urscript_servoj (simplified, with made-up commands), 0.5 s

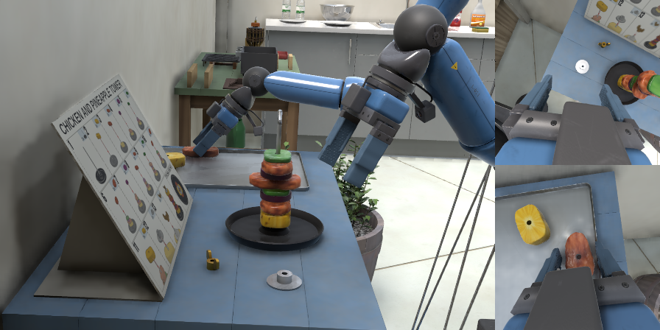R joints 21 19 76 13 -57 -21, 662 -393 30, 64 -5 -76, -6 -100 1, 67. L joints 17 9 128 6 -109 -8, 504 325 199, 46 5 -88, 10 -100 0, 94. Torso joints 680. Base. Camera 778 1197 474, -14 -94 -30, -99 14 3
right: servoj([0.3647, 0.3230, 1.3300, 0.2260, -0.9865, -0.3629])
right: rq_move(74)
left: servoj([0.3011, 0.1488, 2.2377, 0.1001, -1.9080, -0.1445])
left: rq_move(0)
set_torso([0.680])
set_base([0.000, 0.000, 0.0000])

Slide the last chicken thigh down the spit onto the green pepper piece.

right: servoj([0.3642, 0.3243, 1.3274, 0.2254, -0.9856, -0.3627])
right: rq_move(113)
